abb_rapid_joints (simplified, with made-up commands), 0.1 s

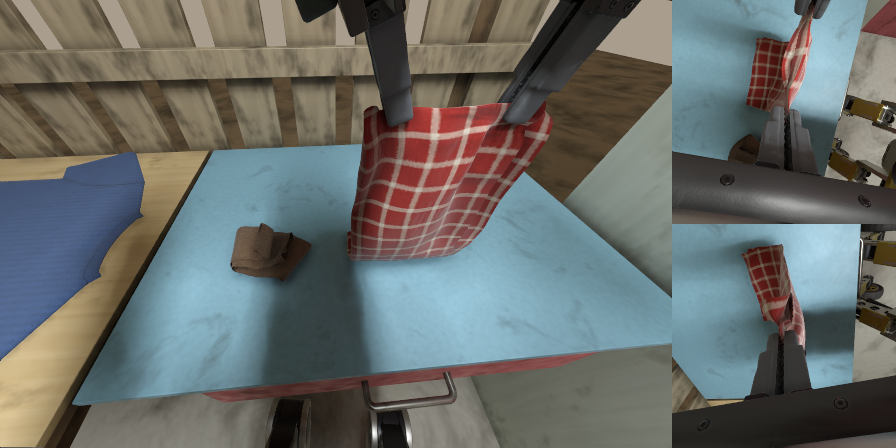R joints 132 45 -88 109 -54 99 150, 342 -141 433, 12 14 -98, -98 -17 -14, 3. L joints 127 22 -80 105 -61 81 6, 328 -34 436, 18 -35 -92, -98 -14 -14, 3. Torso joints 288. Base. Head 3 46. Camera 120 5 505, 69 4 -72, 5 -100 0
T_ROB_R: MoveAbsJ [131.8,45.4,-87.9,109.0,-54.0,98.8,149.8], v10, fine, tool0;
T_ROB_R: g_MoveTo 3.2;
T_ROB_L: MoveAbsJ [126.6,22.4,-80.1,104.9,-60.7,81.1,6.2], v10, fine, tool0;
T_ROB_L: g_MoveTo 3.0;
Set_torso [288.4];
Set_base [0.0,0.0,0.0];
Set_head [3.0,45.9];

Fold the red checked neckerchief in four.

T_ROB_R: MoveAbsJ [129.2,48.5,-89.3,116.4,-50.8,97.0,150.8], v300, fine, tool0;
T_ROB_R: g_MoveTo 5.0;
T_ROB_L: MoveAbsJ [123.3,23.4,-81.0,112.3,-59.3,76.3,12.0], v300, fine, tool0;
T_ROB_L: g_MoveTo 0.0;
Set_base [0.1,0.1,0.0];
